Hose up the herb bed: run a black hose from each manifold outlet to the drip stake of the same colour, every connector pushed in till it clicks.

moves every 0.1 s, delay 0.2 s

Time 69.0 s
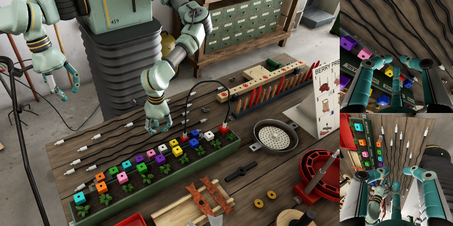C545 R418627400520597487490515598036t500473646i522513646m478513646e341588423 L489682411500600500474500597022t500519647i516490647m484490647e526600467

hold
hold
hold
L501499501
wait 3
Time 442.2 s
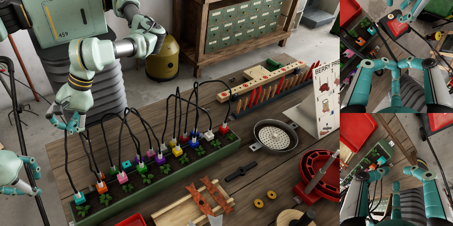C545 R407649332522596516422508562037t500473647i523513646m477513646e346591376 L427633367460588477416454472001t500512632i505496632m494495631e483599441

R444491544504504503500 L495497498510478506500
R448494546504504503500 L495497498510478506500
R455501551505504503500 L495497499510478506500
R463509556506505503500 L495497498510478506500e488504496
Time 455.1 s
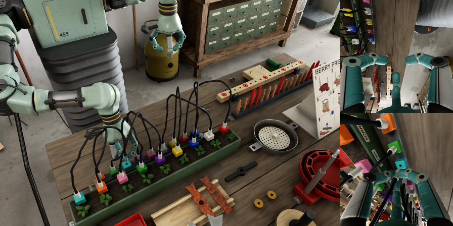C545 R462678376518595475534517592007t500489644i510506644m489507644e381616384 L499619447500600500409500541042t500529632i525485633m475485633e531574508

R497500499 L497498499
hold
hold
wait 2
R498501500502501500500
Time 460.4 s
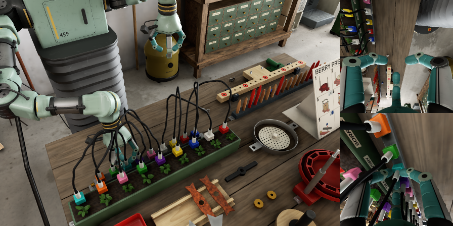C545 R461685376517596479535514593028t500477646i519511646m481511646e381620385 L499619447500600500409500541042t500529632i525485633m475485633e531573507

hold
Rt500499500
hold
Rt500502500m502499500
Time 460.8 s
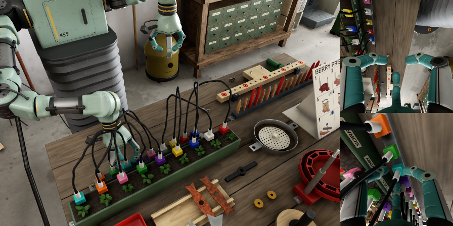C545 R461685376517596479535514593038t500472647i521512647m475514647e381620385 L499619447500600500409500541042t500529632i525485633m475485633e531574507

Rt500502500m503498500
Rt500503500m503498499
hold
Rt500502500m502499500
R498497500 Lt500504502i505497503m495497503
R498492501t500501500 Lt500507508i512493513m488493513
R496484503t500498500i502501500m498501500 Lt500514514i512493513m487493513
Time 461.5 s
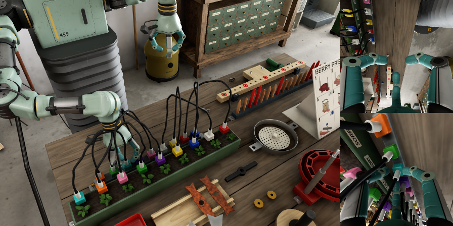C545 R462685376517596479535514593033t500475647i521512647m478512646e381620385 L499619447500600500409500541042t500529632i525485633m475485633e531574507

R491474509m498501500 Li509495509
R485467516
R477463526t500498500 Lt500502501
R470461534
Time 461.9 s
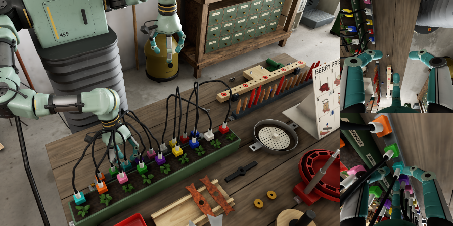C545 R460681377517596479535514593036t500474647i522513647m477513647e379616383 L499619447500600500409500541072t500543646i539478646m461478646e531574507

R465459540 Lt500502500
R462457542 Lt500501500
R461455543
R457455539t500494500i505503500m495503500
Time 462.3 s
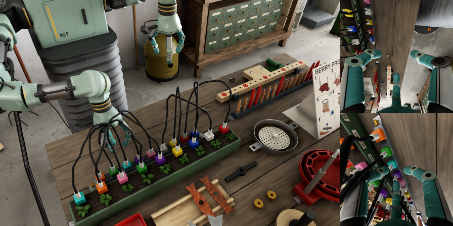C545 R452669387518596479535514593037t500473647i523513647m477513647e373609380 L499619447500600500409500541074t500545647i539477647m461478647e531574507

R450457528t500487500i512507500m487508500
R443461515t500484500i515509500m485509500
R437464502
R433467495
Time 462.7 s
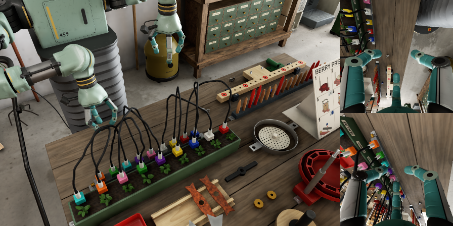C545 R441657398518596479535514593049t500466647i527516647m472516647e368602378 L499619447500600500409500541074t500545647i539477647m461478647e531574507

R431468492
R430469491
R430468491e424478510
R434469491 Le501503498
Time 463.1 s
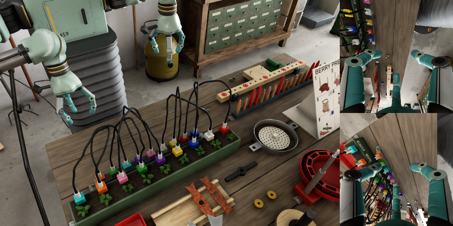C545 R418645397518596479535514593073t500455647i538522647m461522647e343594376 L499619447500600500409500541074t500545647i539477647m461478647e531574507

R443473493
R457480495
R474488497
hold
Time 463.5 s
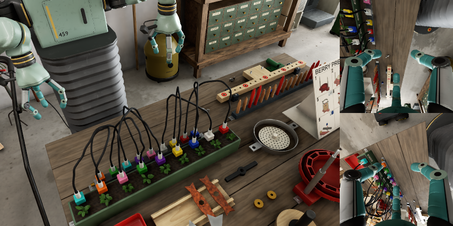C545 R398636394518596479535514593073t500455647i539522647m461522647e322588380 L498619447500600500409500541074t500545647i539477647m461478647e532574507

hold
R499499501
hold
hold
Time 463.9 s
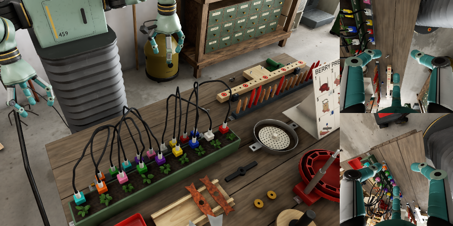C545 R394634393517596479535514593073t500455647i539522647m461522647e318588382 L498619446500600500409500541074t500545647i539477647m461478647e531574507

hold
hold
L500499502
hold
hold
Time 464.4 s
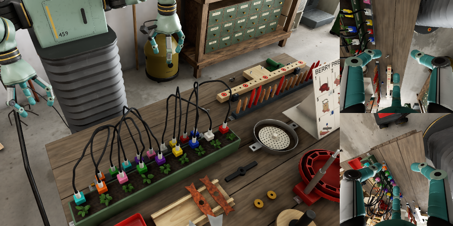C545 R394634393517596479535514593073t500455647i539522647m461522647e318588382 L498619447500600500409500541074t500545647i539477647m461478647e531574507

hold
hold
hold
hold
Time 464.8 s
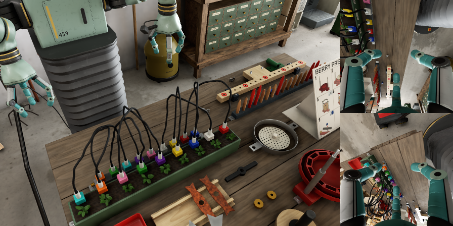C545 R394634393517596479535514593073t500455647i539522647m461522647e318588382 L499619447500600500409500541074t500545647i539477647m461478647e532574507

hold
hold
hold
hold
